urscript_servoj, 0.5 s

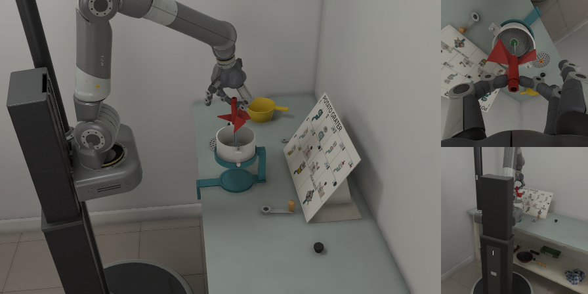R joints 16 4 26 120 -10 54 -132, 516 98 340, 17 12 -98, -57 82 0, 17, tips 0 -23 157, 30 96 176, 0 17 160, -30 95 177. Torso joints 783. Base. Camera 109 -1257 1212, 20 78 -60, 96 -27 -3
servoj([0.2785, 0.0697, 0.4508, 2.0857, -0.1670, 0.9402, -2.3062])
rq_move(227)
set_thumb([0.000, -0.023, 0.157])
set_index([0.030, 0.096, 0.176])
set_middle([0.000, 0.017, 0.160])
set_ring([-0.030, 0.095, 0.177])
set_torso([0.783])
set_base([0.000, 0.000, 0.0000])

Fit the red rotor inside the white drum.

servoj([0.2752, 0.0848, 0.4504, 2.0985, -0.1650, 0.9084, -2.2921])
rq_move(251)
set_thumb([0.000, -0.015, 0.154])
set_middle([0.000, 0.004, 0.153])
set_ring([-0.030, 0.094, 0.177])
